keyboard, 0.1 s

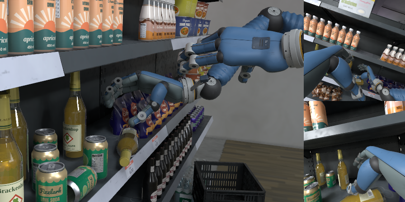R -86 273 1200, -68 56 -47, -73 -51 46, 95, tips 26 14 198, 37 135 200, 7 135 200, -22 136 194. L 180 107 1040, -31 54 78, 94 29 17, 154, tips 26 17 196, 37 -167 199, 7 -168 200, -22 -169 194. Camera 426, 1 20 98, 100 -5 0

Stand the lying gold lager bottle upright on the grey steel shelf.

R> d6 f4 w1 i2 q2 l2 x1
